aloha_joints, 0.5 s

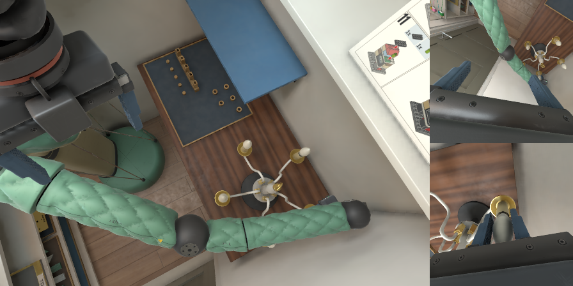R joints 64 29 -44 43 51 -93 162, 1032 -487 264, -1 0 -100, 37 -93 0, 33. L joints 124 2 -71 91 126 -89 43, 464 -317 932, -6 -28 -96, 83 51 -20, 110. Torso joints 916. Base. Camera 601 -400 1215, 5 24 -97, 99 -11 2
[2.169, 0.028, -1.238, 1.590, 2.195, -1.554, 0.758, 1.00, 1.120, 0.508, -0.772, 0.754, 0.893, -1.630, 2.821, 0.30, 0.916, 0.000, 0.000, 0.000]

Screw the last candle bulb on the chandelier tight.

[2.167, 0.026, -1.240, 1.586, 2.194, -1.554, 0.755, 1.00, 1.117, 0.506, -0.768, 0.748, 0.899, -1.634, 2.825, 0.42, 0.916, 0.000, 0.000, 0.000]
